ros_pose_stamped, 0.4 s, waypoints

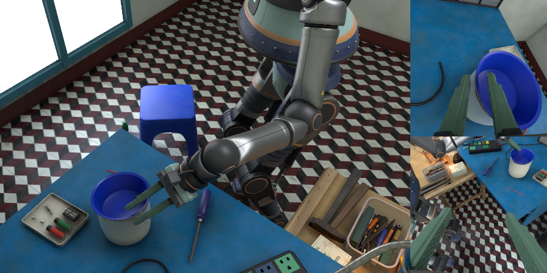R 433 -44 401, -21 74 -64, 98 15 -15, 80. L 522 535 129, 78 4 -62, 41 -79 47, 24. Camera 477 1039 861, -14 -69 -71, -98 17 2
right_pose: {position: {x: 0.4334, y: -0.0444, z: 0.4013}, orientation: {x: -0.614, y: -0.667, z: -0.221, w: 0.360}}
right_gripper: {position: 0.0800}
left_pose: {position: {x: 0.5217, y: 0.5351, z: 0.1289}, orientation: {x: 0.848, y: 0.302, z: 0.417, w: 0.128}}
left_gripper: {position: 0.0239}

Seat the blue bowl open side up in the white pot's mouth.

left_pose: {position: {x: 0.5059, y: 0.5359, z: 0.1512}, orientation: {x: 0.848, y: 0.302, z: 0.417, w: 0.128}}
left_gripper: {position: 0.0654}
